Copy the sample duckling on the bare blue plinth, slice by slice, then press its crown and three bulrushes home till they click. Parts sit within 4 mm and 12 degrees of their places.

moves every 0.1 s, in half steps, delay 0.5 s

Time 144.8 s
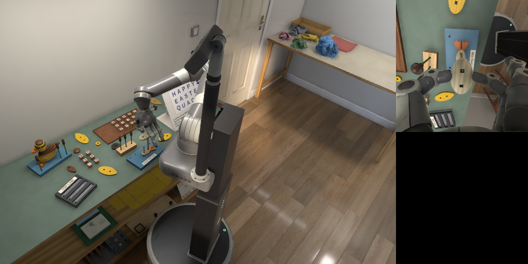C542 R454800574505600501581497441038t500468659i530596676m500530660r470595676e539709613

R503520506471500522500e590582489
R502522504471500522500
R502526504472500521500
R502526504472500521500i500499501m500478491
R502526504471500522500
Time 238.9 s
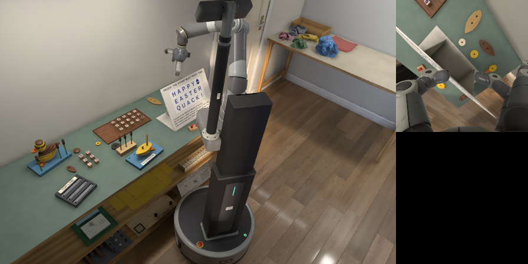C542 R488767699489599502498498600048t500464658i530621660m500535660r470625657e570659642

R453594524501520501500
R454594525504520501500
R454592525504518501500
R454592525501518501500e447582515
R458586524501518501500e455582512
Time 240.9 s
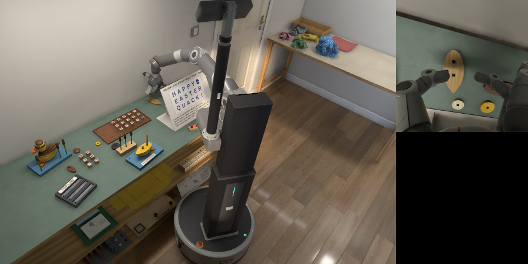C542 R447831716491599508552498585048t500464658i530621660m500535660r470625657e524716658

R500514500
R501506501
hold
hold
Rt500502500i500503497m500497500
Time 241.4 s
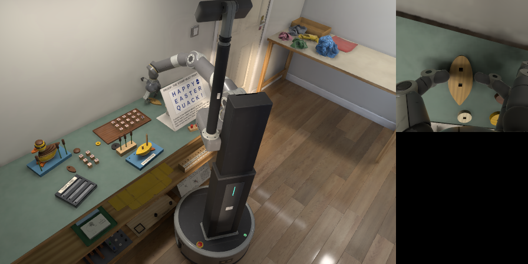C542 R444840714491599509553497585048t500464658i530621660m500535660r470625657e520722657

Rt500504500m500495500
hold
Rm500496500
Rt500503499m500498499
Rt500505498i500500499m500495498r500496504
Ri500496503r500492507
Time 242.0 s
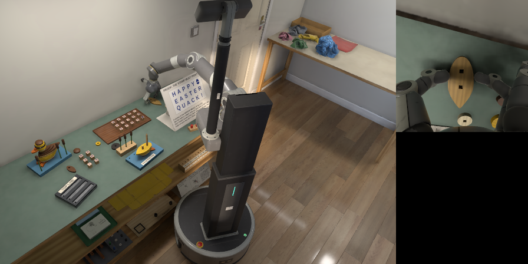C542 R444841714491599509553497585047t500464658i530621660m500534660r470625657e520723657

Rt500505499i500495504m500494498r500491508
Ri500497503r500492506
Ri500499501r500494504
Ri500499500r500495503
R501500499t500505498m500492497r500494504
R501494499500498500500t500509497m500486495r500494504
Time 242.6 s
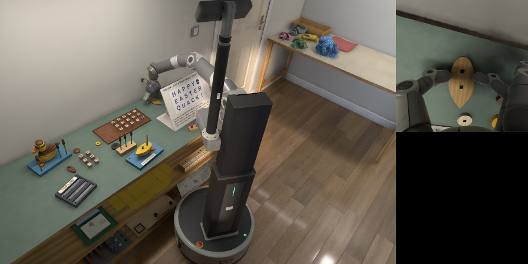C542 R444841714491599509553497585044t500466658i530616664m500532660r470621660e520723657

R501486496500496500500t500514495i500495503m500479491r500493504
R500474492500494500500t500515494i500492505m500477490r500493504
R500462489500490500500i500492505r500493504
R502444480500480500500t500515493i500492504r500492504
R503432470499470499500i500494503e528438502
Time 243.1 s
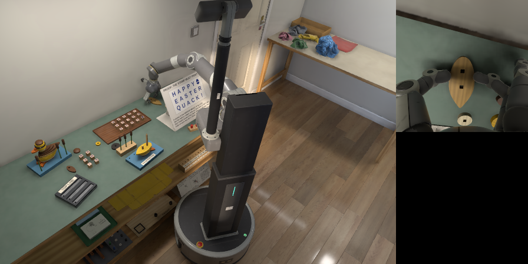C542 R444841714491599509553497585043t500466658i530611668m500533660r470612667e520723657

R503418459499460499500i500495502r500495502e534432502
R503410448499452499500i500495502r500496502
R504406443497448500500
R506406442497446500500
R504406443499446499500
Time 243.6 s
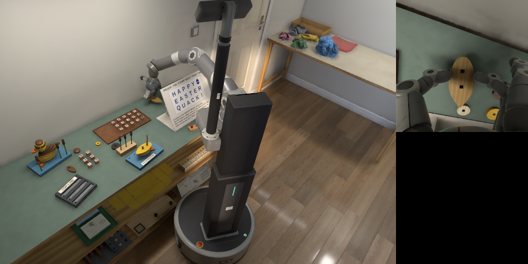C542 R444832711490599509544496590043t500466659i530603673m500533660r470601673e522714657

R503406445499446499500
R504406443497446497500e532450486
R504406443497446497500
R504410443497444500500
R503414439497442500500
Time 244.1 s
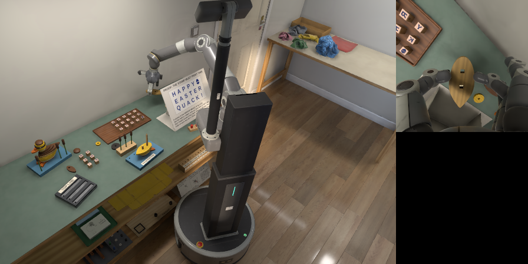C542 R445808697487599504500496600043t500466659i530596676m500533660r470595676e532693656

R503428436497440497500
R503444436497440497500
R503464436499440499500e508488494
R503480436499438499500
R503490436499438499500
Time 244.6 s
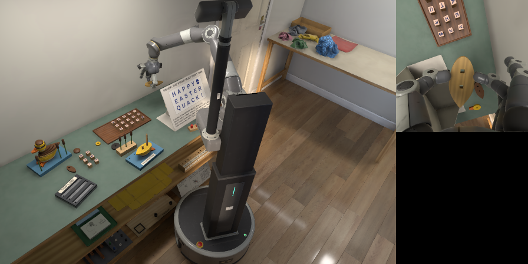C542 R446783681487599498450495587043t500466659i530596676m500533660r470595676e541677650

R503496436499440499500
R503502433499440499500
R504504435499440499500
R503508436499440499500e490506502
R503512436499440499500e487510502
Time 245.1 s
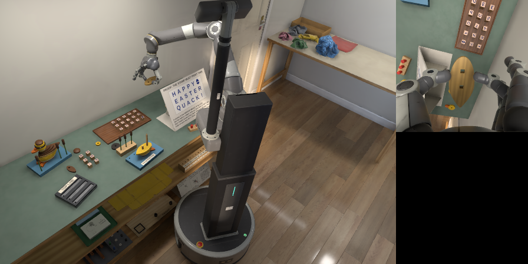C542 R447769664491599491411496545043t500466659i530596676m500533660r470595676e545671647

R504516435499440499500e484508499
R503518433500440500500e482508499
R504518435500440500500
R504518435500440500500
R503518436500440500500
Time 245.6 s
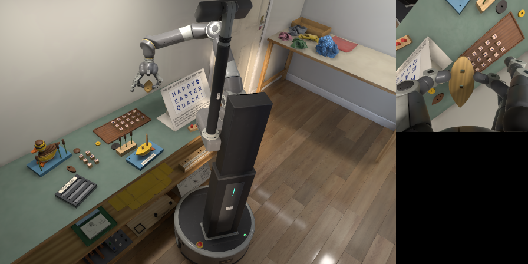C542 R448770646498599488401497488043t500466659i530596676m500533660r470595676e543670646

R501518435499440499500
R504518435499440499500
R504518435500440500500e472510492
R504518435500440500500e472510492
R504518435500440500500e469508487
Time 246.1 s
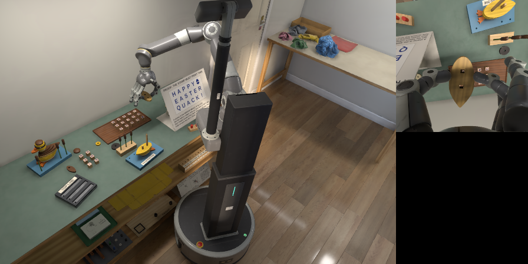C542 R449775628506599489424497435043t500466659i530596676m500533660r470595676e538672645

R504518435500440500500e468506484
R504518435500440500500e467508482
R505518433500440500500
R504518435499440501500
R504518435499440501500
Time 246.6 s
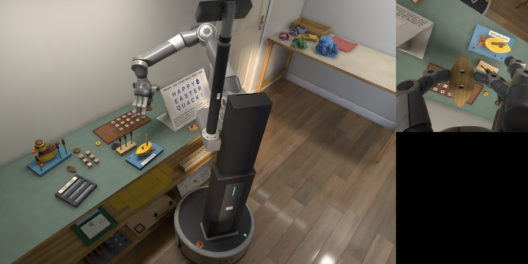C542 R450780610511599494473497404043t500466659i530596676m500533660r470595676e529674642

R504518435500442500500
R506518439500446500500e466510478
R504516446499450501500e470514482
R503516456499458501500
R503514465500468500500
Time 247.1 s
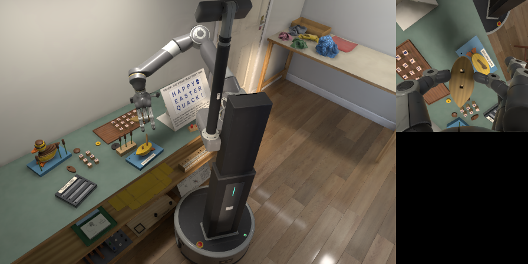C542 R451785592513599501531497405043t500466659i530596676m500533660r470595676e520676637

R502510474500476500500
R501506484500484500500
R501502493
hold
R500500500499500501500
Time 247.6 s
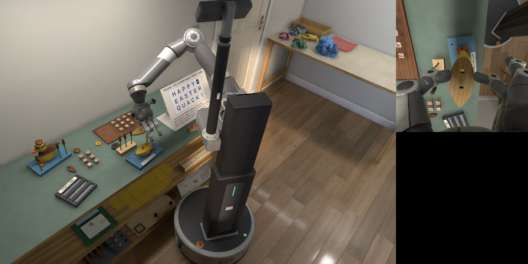C542 R452790576511599507573497432043t500466659i530596676m500533660r470595676e511679631

hold
R501500501500500500500
hold
R502512507500498500500
R505526513499496501500
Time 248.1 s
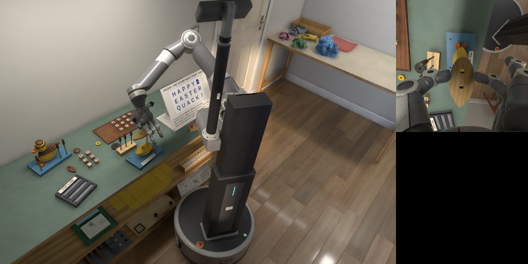C542 R452792572510599509581497442043t500466659i530596676m500533660r470595676e509679628

R504522510
R503508503
hold
hold
R500502500499500501500
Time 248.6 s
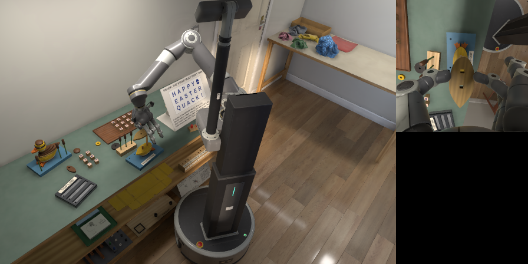C542 R453793573510599508582497442043t500466659i530596676m500533660r470595676e509679629

R500506500
R500510500
R500510500
R500510500
R499508499
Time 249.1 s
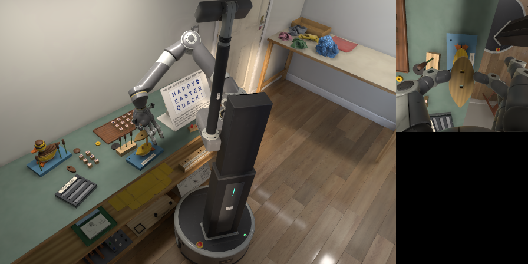C542 R453796574509599508582497443043t500466659i530596676m500533660r470595676e509681630

R500508500
R500508500e497510506
hold
hold
hold
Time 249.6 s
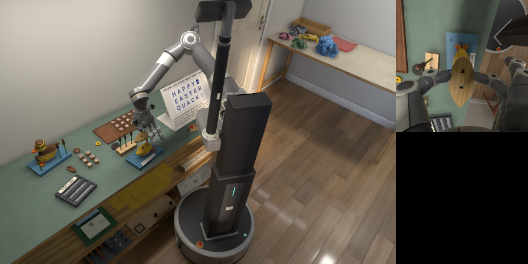C542 R453799574508599507582497443043t500466659i530596676m500533660r470595676e508682630

R501506501
R501516501
R500526500
R500532500
R500534500
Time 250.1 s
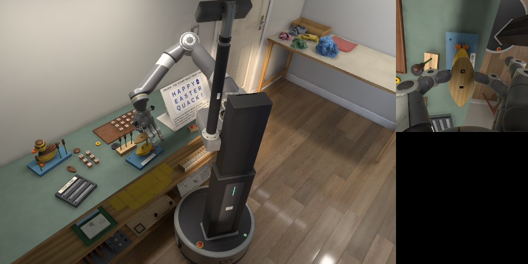C542 R453800574508599507582497444043t500467659i530596676m500533660r470595676e507684631

R500534500
R500534500
R500534500500500503500
R500524500e494520506
R500512503
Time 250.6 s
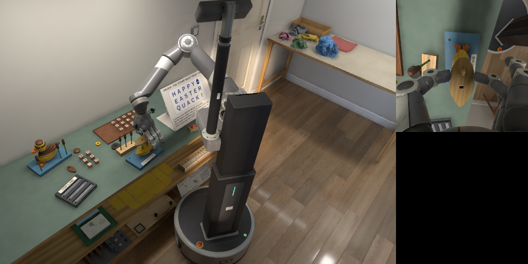C542 R453806574509599507582497443043t500467659i530596676m500533660r470595676e506686631

R499508501
R500510500
R500512500
R500512500
hold
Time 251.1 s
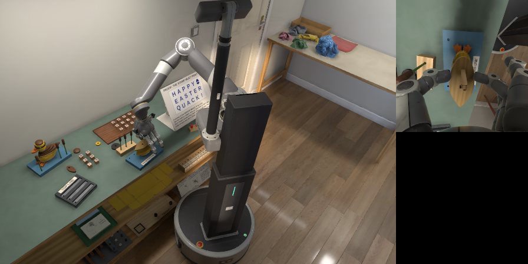C542 R453814574507599507582498443043t500467659i530596676m500533660r470595676e503692631

R500502500
hold
hold
R500512500
R499522501
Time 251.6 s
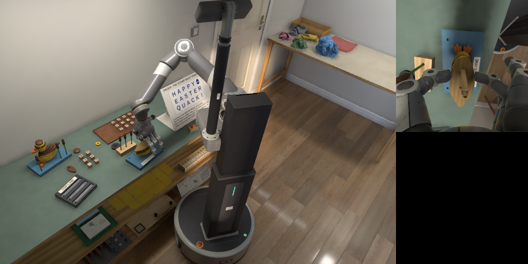C542 R453817574507599507582498443043t500467659i530596676m500533660r470595676e502694631

R499520501
R500512500
R500506500
hold
hold
Rt500512495m500482494
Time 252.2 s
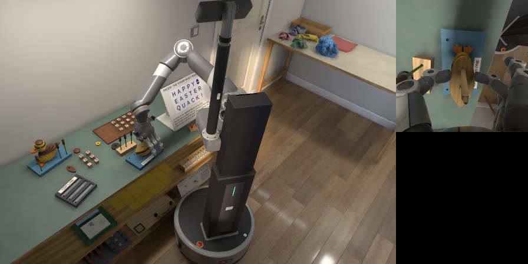C542 R453820574507599507582498443043t500467659i530596676m500533660r470595676e501695631

Rt500504498m500494498
Rt500499500m500501500
Rt500497500m500502500
R501500501t500496500m500504502
Rt500494502i500504498m500506506r500504498
Rt500495504i500515492m500503504r500516491
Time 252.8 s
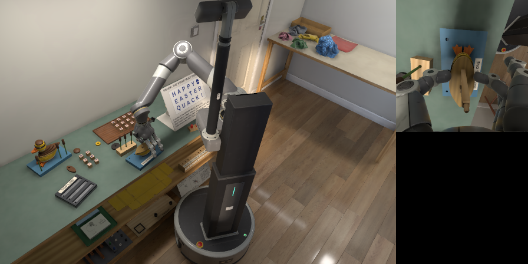C542 R453821574507599507582498443043t500467659i530596676m500533661r470595676e500696631

R500500500i500520488r500520488
Ri500519488m500499499r500516490
Ri500515489r500514490
Rr500510492
Ri500506495r500509493
